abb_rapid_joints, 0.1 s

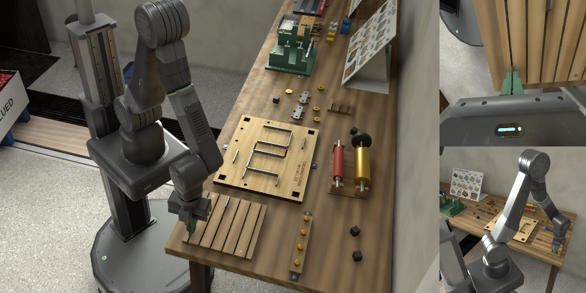R joints 4 35 109 0 36 -125, 431 -93 25, 0 0 -100, 86 51 0, 2. Torso joints 474. Base. Camera 1048 -541 1039, -55 49 -68, 67 74 0
MoveAbsJ [4.3,35.0,109.2,0.2,35.8,-124.9], vmax, fine, tool0;
g_MoveTo 1.5;
Set_torso [473.7];
Set_base [0.0,0.0,0.0];

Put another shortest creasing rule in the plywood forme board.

MoveAbsJ [3.6,31.8,108.9,0.2,39.4,-124.2], vmax, fine, tool0;
g_MoveTo 0.0;
Set_base [-0.2,-0.1,0.0];
